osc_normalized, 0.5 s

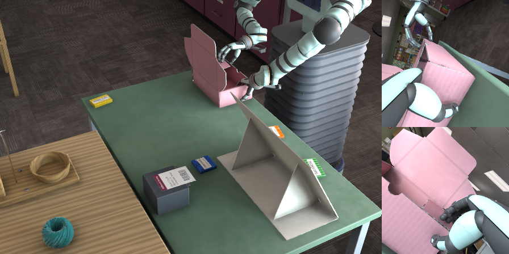R 409 -92 871, 61 11 -78, 79 -5 61, 31, tips 13 21 103, 18 62 105, 4 68 105. L 461 115 820, 32 -14 -94, 4 99 -13, 10, tips 15 -28 104, 22 -49 105, 4 -51 105. Base. Camera 1421 1503 1901, -37 -71 -59, -88 47 0

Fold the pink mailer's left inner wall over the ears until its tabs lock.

[0.016, -0.053, 0.020, -0.108, 0.158, 0.557, -0.01, -0.003, -0.057, 0.003, 0.001, 0.046, 0.005, -0.002, 0.027, 0.001, -0.001, -0.002, 0.050, 0.000, 0.000, 0.000, 1.00, -0.007, -0.026, -0.005, -0.023, 0.012, -0.003, 0.000, 0.023, -0.003, 0.000, 0.000, 0.000]
